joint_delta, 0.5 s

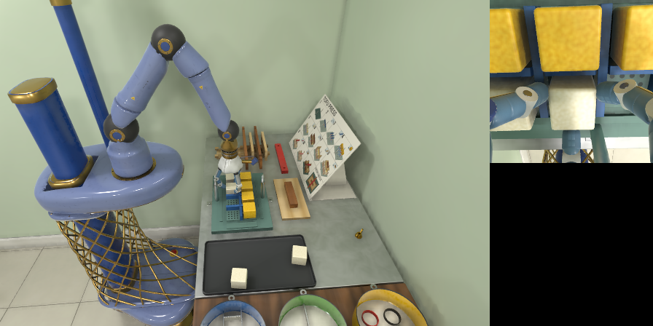R joints 1 32 -4 127 7 22 112, 419 -26 65, 0 1 -100, -54 -84 0, 46, tips 0 -31 147, 28 16 146, -26 15 146. Torso joints 575. Base. Camera 420 -879 817, 5 80 -60, 100 -8 -2

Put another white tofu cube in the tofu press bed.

R504469490488496544494508t500494500i506503500m495503500 B500500500
